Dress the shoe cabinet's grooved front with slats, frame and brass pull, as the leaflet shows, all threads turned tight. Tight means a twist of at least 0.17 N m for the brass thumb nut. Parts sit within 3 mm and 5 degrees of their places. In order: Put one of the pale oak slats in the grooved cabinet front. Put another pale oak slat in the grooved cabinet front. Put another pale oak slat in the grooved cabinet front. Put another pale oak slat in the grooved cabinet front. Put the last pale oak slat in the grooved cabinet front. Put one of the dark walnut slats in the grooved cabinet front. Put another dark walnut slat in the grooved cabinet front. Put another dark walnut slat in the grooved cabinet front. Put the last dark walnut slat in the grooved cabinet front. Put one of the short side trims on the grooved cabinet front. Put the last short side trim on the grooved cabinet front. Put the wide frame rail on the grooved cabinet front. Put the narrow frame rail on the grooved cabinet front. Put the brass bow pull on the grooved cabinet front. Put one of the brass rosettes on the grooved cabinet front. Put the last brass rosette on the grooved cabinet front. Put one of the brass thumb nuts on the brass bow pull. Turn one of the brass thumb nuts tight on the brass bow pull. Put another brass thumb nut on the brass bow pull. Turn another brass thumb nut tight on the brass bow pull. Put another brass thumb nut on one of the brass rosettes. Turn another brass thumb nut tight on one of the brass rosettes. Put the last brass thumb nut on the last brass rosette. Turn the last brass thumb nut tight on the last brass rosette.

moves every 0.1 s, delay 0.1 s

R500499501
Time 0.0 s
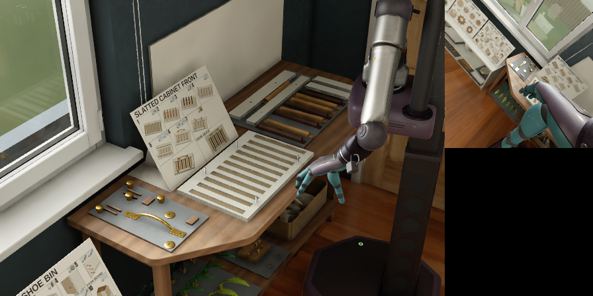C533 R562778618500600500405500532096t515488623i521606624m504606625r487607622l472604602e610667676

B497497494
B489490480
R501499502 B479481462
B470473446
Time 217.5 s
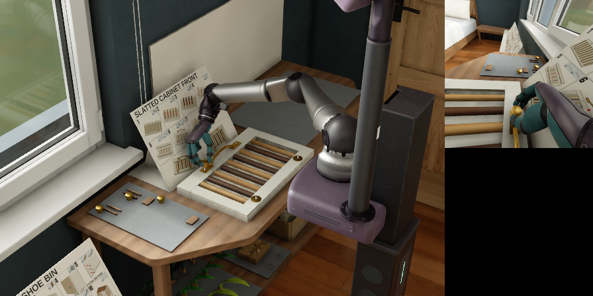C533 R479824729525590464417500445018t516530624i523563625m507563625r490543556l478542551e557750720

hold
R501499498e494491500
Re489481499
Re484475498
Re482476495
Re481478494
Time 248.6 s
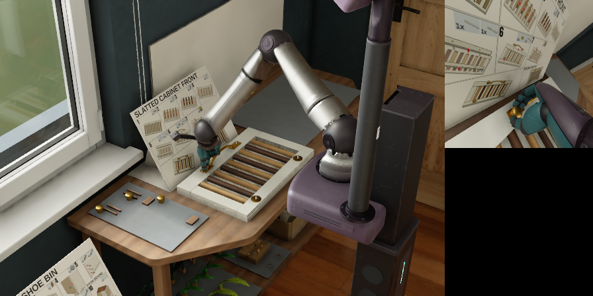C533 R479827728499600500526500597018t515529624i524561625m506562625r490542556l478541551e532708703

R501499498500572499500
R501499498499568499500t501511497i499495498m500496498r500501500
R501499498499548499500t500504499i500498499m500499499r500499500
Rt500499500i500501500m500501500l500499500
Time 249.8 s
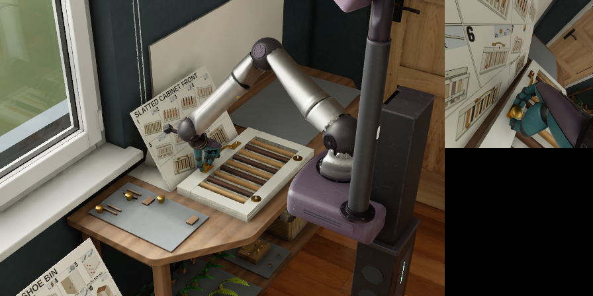C533 R479827728501600500528499596029t515525624i523569625m506568625r490541560l478540555e532709703

R501500499500428500500l500500502
R501500497499428500500r500500502e541482513
R502499497499428500500r500500502
R502499498499429500500l501500502
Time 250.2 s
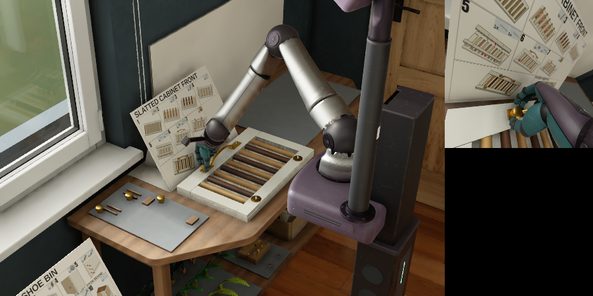C533 R479827728501600500448500585029t515525624i523569625m506568625r490541565l478539557e544702706

R502499499499429501500
R502499499499428501500
R503499500499428501500l500500502
R503500501500428501500e525531520
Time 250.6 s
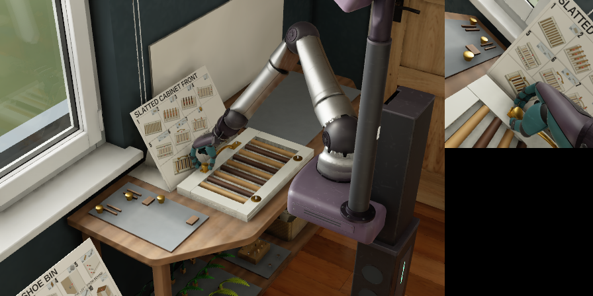C533 R479827727501600500402501519029t515525624i523569625m506568625r490541566l479539558e558705713

R503500502500429501500
R502499502499429501500t500505500i500495500m500495500
R501499501499429500500
R501499501499432500500t500505500i500495500m500495500
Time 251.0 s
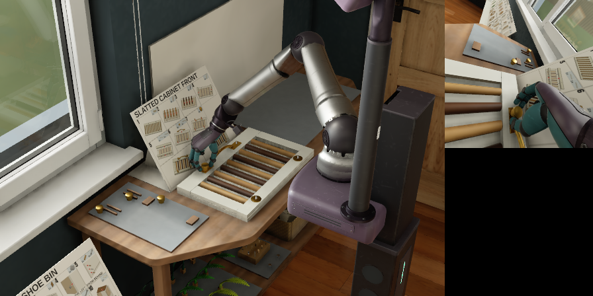C533 R479827727500600501426501433022t515528625i523565625m506564625r490541566l479539560e558717717

R501499501499451500500t500499500i500495500m500495500
R500499500499472500500i500495500m500499500
R501499500500489500500i500495500
R501499500500496500500t500506499i500498499m500498499
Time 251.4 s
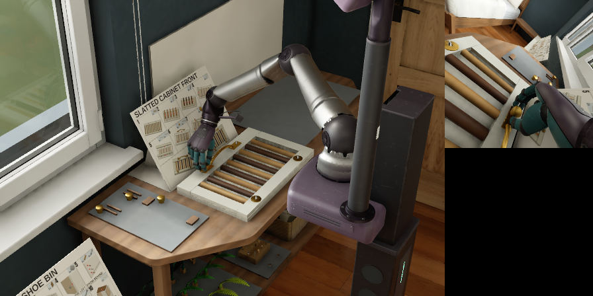C533 R479827727500600500452500412021t515526625i524562626m506563626r490541566l479539560e551724717

Rt500511497i499497498m500495498r500500497l500500497
Rt500508499i499498499m500496499l501500497
Rt500507499i499497499r500500497
Rt500507499i499495499m500495498r500500497l501501498
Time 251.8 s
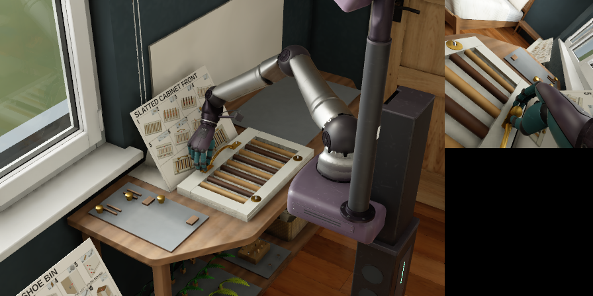C533 R479827728500600500453500412019t516529625i524562626m506563626r490540563l479539557e551725717

Rt500508498m500494498r500500497l500500498
Rl500500498
R500500500500512500500r500500497l500500498
R500500500501534500500l500501498
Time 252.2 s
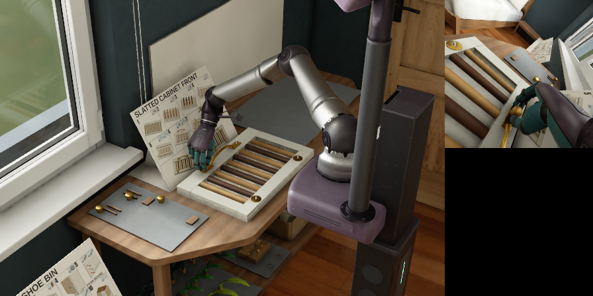C533 R479827727500600500451500413018t516529625i524562626m507563626r490540560l479540555e551724717

R500499500501556500500
R500499499500568500500t500509498r500501498l500501498
R501499500500572500500
R501499500500572501500
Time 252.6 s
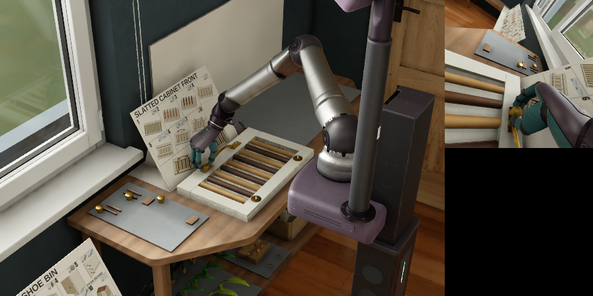C533 R479827727501600500407500464018t516528625i523561625m507562626r490541558l478541552e561713717

R501499500501572500500t500512497m499495498r500501498l500501499
R501499500501572500500e475472481
R501499500501572500500m499494497
R502500500501573500500r499501499
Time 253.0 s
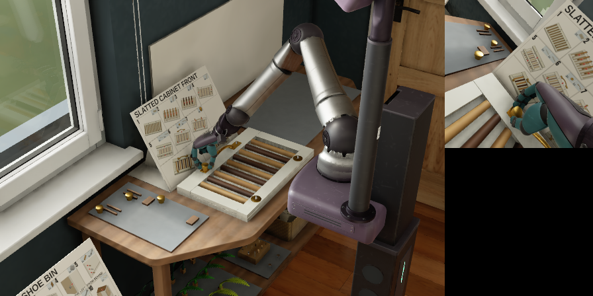C533 R479827727500600499416500554018t514529625i523561625m506562625r490542556l478542551e555703711

R501499501502573499500t502512497
R501499501502573499500e445500475
R501499500501572499500
R502499500501572499500
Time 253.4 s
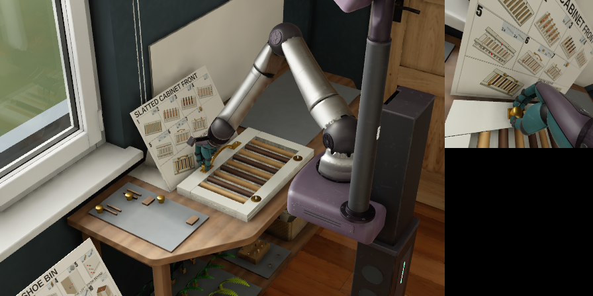C533 R479827728499600500474500597018t515528625i523561625m506562625r490543556l478542551e538702704

R501499499500572499500
R501499499500572499500
R501500498500572499500
R501500498500572499500
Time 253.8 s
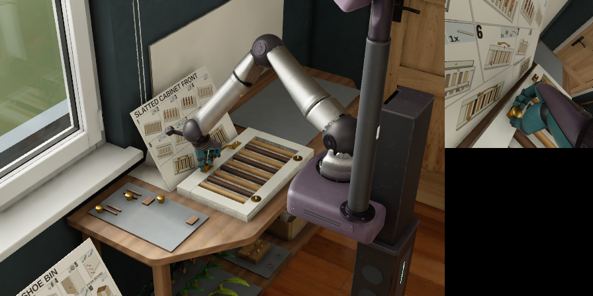C533 R479827728499600501554500584018t516528625i523561625m506562625r490543556l478542551e527711701

R500500498499559499500t500506498i500498499m500498499
R500499498499537499500t500499500i500499500m500499500
R501499499499515500500t500497500i500502500m500502500
R501499499500502500500t500495500i499504500m500504500
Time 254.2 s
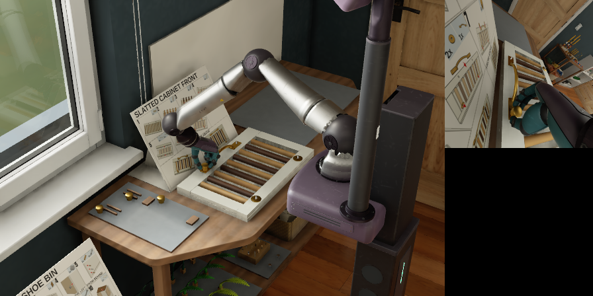C533 R479827728501600500589499545021t516527625i524563626m506563625r490543556l478542551e523720701

R501500499500487500500t500495500i499505500m500505500
R500500500500467500500t500498500
R500499501500449500500i500503500m500502500r500499502l500499501
R501499501500439500500r500499504l501498503
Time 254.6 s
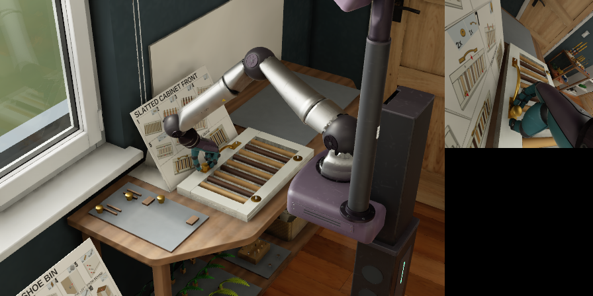C533 R479828728500600500573500569029t516523625i523567626m506568625r490542556l478542551e525716701

R501499499500436500500t499501500l501498506e523468503
R501499499500435500500m500501500r500499506l500499504
R501499499500435500500l500500502
R501499499499435500500t500501500i501500500r500500503l500500502
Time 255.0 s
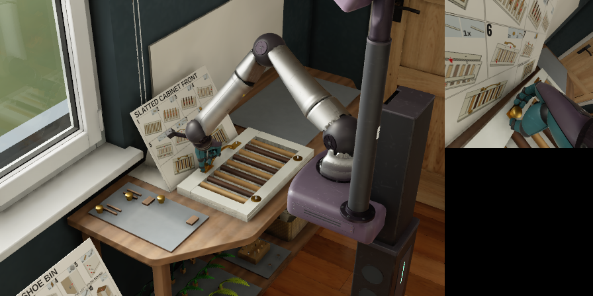C533 R479828728501600501498499600029t515524625i523568626m506569625r490541563l478540556e533705702

R501499498499435500500r500500502e536483512
R501499498499435501500r500500502
R502499498499435501500l501500501
R502499499499435501500r500500502l501500501
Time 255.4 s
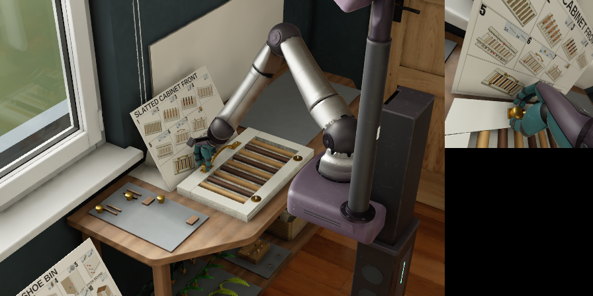C533 R479827728501600500437500578029t515525625i524568626m506569625r490541565l478540558e545701706

R502499499500435501500
R502500500500435501500l500499501
R502500501500435501500e537529524
R502500501500435500500
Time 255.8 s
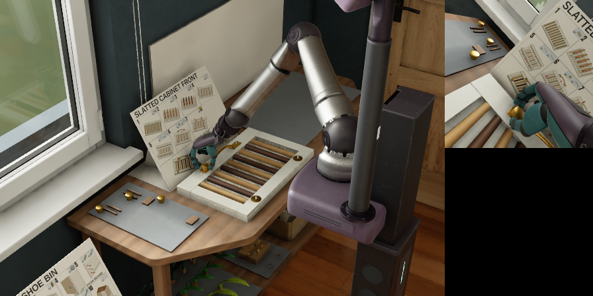C533 R479828727501600500400501504029t515525625i524568626m506569625r490541566l478539559e559706714

R502499501499435501500t500506500i500494500m500495500
R501499501499435501500
R502499502499446500500i500494500
R501499502500465500500t499500500i500494500m500495500
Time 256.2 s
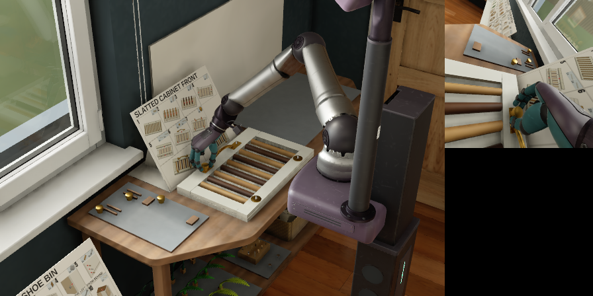C533 R479828727500600500421501439020t516529625i524563626m506564625r490541566l478539559e560717718

R500499501500483500500i500494500m501495500
R500499500t500506498i499497498m500499499r500500499
R501499500500510500500t501512497i498496498m500498498r500500497l501501498
R500499500500534500500t501515496i498495498m500497498
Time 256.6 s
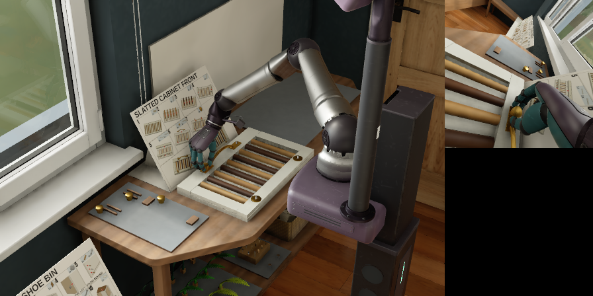C533 R479828727500600501425501434019t515529624i524562626m506563625r490541565l478539559e558719718

R500498500500555500500i499494498m500495498r500500497l501501497
R500498500500567501500r500500497
R500498500500570501500t502512497l501500498
R500499500501571501500r500500497l500500498
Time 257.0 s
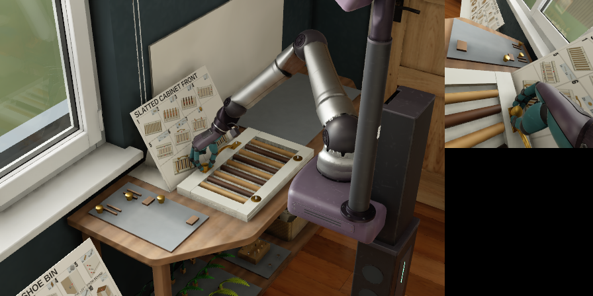C533 R479828727500600499400500495018t515529624i524561625m506563625r490541562l479540556e562709716

R500498500501571500500e460471475
R501498500501571500500r500501497l500500498
R501498500501572500500
R501498501501572499500r500501497l500501498e441492468
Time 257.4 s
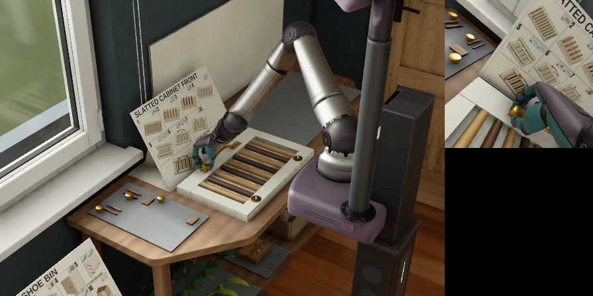C533 R479828727499600499429500570018t514529624i524561625m506563625r490541559l479540553e548701708

R501498501501572499500t504513496l500501498
R501499500501571499500e455514481
R501499499501559499500t507513497m500497499r500501499l500501499
R500499498500537499500
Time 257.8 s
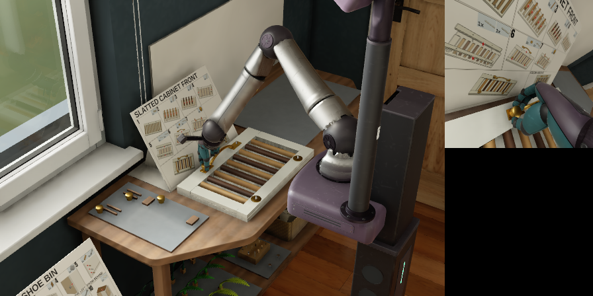C533 R480828728499600500501500600017t511529624i525561625m506561624r490542557l478541552e533703700

hold
R498499499t509513497i498493498r500501499
hold
hold
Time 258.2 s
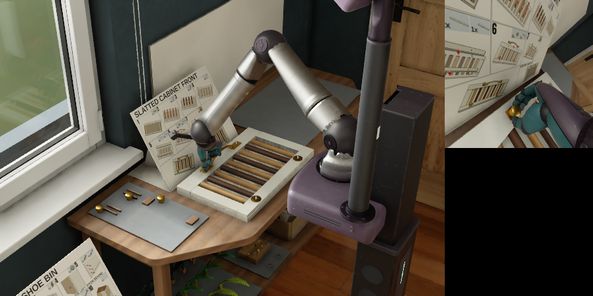C533 R480828728500600500515500599016t512530624i525563626m506561624r490543556l478542551e531705700

R499499499t507509498i498493498m500499499
R500499499500499500500t503503500i499498500m500499500
R500499499500498500500t500499500i500501500m500501500
R500499500500496500500t500497500i500503500m500503500
R500500499500491500500t500495500i500505500m500505500
